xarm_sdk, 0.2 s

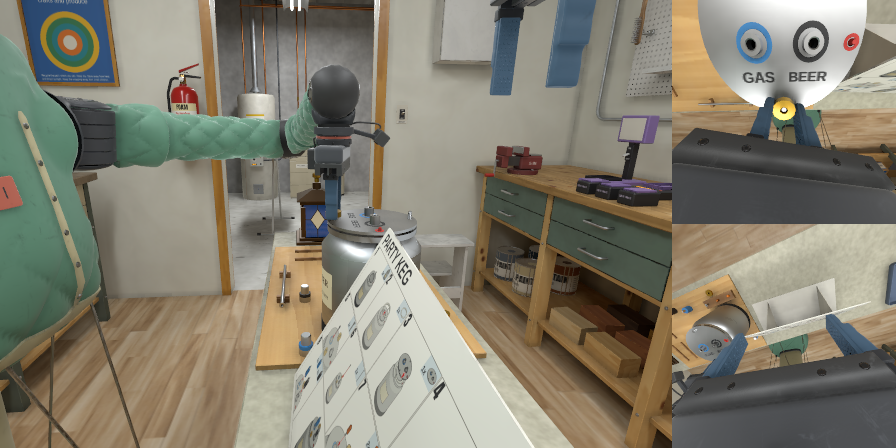R 766 -121 1223, 0 0 -100, 0 -100 0, 110. L 579 187 1019, 0 0 -100, -13 -99 0, 28. Base. Camera 598 -499 1189, -2 96 -27, 100 2 1
right.set_servo_cartesian([766.1, -121.0, 1223.5, 179.9, 0.1, 0.0])
right.set_gripper_position(850)
left.set_servo_cartesian([579.4, 187.0, 1019.4, -179.9, -0.1, -7.7])
left.set_gripper_position(218)
base.move(0.0, 0.0, 0.0)

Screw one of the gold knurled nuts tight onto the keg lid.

right.set_servo_cartesian([765.9, -120.9, 1223.4, 180.0, 0.1, 0.0])
left.set_servo_cartesian([579.9, 186.9, 1019.0, -179.9, 0.2, -35.2])
left.set_gripper_position(1)
base.move(0.1, 0.0, 0.0)
